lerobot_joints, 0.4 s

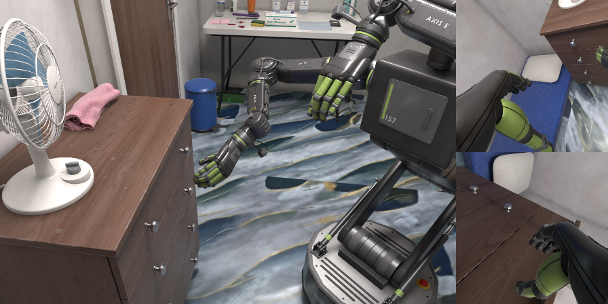R joints 74 60 -89 108 18 -52 -6, 594 -325 796, 64 -63 -43, 60 77 -24, 65, tips 15 7 124, 21 87 125, 4 87 125, -13 88 122, -28 91 109. L joints 129 12 -84 92 92 -97 80, 425 -34 1093, 0 0 -100, -100 0 0, 96, tips 15 12 123, 21 -106 124, 4 -106 125, -13 -107 122, -28 -104 102. Torso joints 264. Camera 1019 382 1445, -49 -66 -57, -80 60 0
{"right_j1.pos": 74.2, "right_j2.pos": 60.4, "right_j3.pos": -89.2, "right_j4.pos": 107.9, "right_j5.pos": 18.1, "right_j6.pos": -51.6, "right_j7.pos": -6.4, "right_grip.pos": 68, "right_thumb_x.pos": 14.8, "right_thumb_y.pos": 6.6, "right_thumb_z.pos": 124.2, "right_index_x.pos": 21.1, "right_index_y.pos": 86.9, "right_index_z.pos": 125.3, "right_middle_x.pos": 4.3, "right_middle_y.pos": 87.1, "right_middle_z.pos": 125.5, "right_ring_x.pos": -12.7, "right_ring_y.pos": 87.7, "right_ring_z.pos": 121.9, "right_little_x.pos": -27.8, "right_little_y.pos": 90.9, "right_little_z.pos": 108.6, "left_j1.pos": 128.8, "left_j2.pos": 12.0, "left_j3.pos": -83.8, "left_j4.pos": 91.8, "left_j5.pos": 92.0, "left_j6.pos": -96.5, "left_j7.pos": 80.1, "left_grip.pos": 100, "left_thumb_x.pos": 15.1, "left_thumb_y.pos": 12.0, "left_thumb_z.pos": 123.1, "left_index_x.pos": 21.1, "left_index_y.pos": -105.7, "left_index_z.pos": 124.2, "left_middle_x.pos": 4.0, "left_middle_y.pos": -106.2, "left_middle_z.pos": 125.3, "left_ring_x.pos": -12.5, "left_ring_y.pos": -106.9, "left_ring_z.pos": 121.5, "left_little_x.pos": -28.1, "left_little_y.pos": -104.4, "left_little_z.pos": 102.2, "t1.pos": 263.6}

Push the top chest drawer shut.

{"right_j1.pos": 74.1, "right_j2.pos": 60.3, "right_j3.pos": -89.0, "right_j4.pos": 109.4, "right_j5.pos": 17.9, "right_j6.pos": -53.2, "right_j7.pos": -6.0, "right_grip.pos": 76, "right_thumb_x.pos": 14.9, "right_thumb_y.pos": 2.5, "right_thumb_z.pos": 124.2, "right_index_x.pos": 21.1, "right_index_y.pos": 90.7, "right_index_z.pos": 125.3, "right_middle_x.pos": 4.3, "right_middle_y.pos": 90.8, "right_middle_z.pos": 125.5, "right_ring_x.pos": -12.7, "right_ring_y.pos": 91.5, "right_ring_z.pos": 121.9, "right_little_x.pos": -27.3, "right_little_y.pos": 92.9, "right_little_z.pos": 108.2, "left_j1.pos": 128.8, "left_j2.pos": 12.0, "left_j3.pos": -83.8, "left_j4.pos": 91.8, "left_j5.pos": 92.0, "left_j6.pos": -96.5, "left_j7.pos": 80.1, "left_grip.pos": 100, "left_thumb_x.pos": 15.1, "left_thumb_y.pos": 12.0, "left_thumb_z.pos": 123.1, "left_index_x.pos": 21.1, "left_index_y.pos": -105.7, "left_index_z.pos": 124.2, "left_middle_x.pos": 4.0, "left_middle_y.pos": -106.2, "left_middle_z.pos": 125.3, "left_ring_x.pos": -12.5, "left_ring_y.pos": -106.9, "left_ring_z.pos": 121.5, "left_little_x.pos": -28.1, "left_little_y.pos": -104.4, "left_little_z.pos": 102.2, "t1.pos": 263.6}
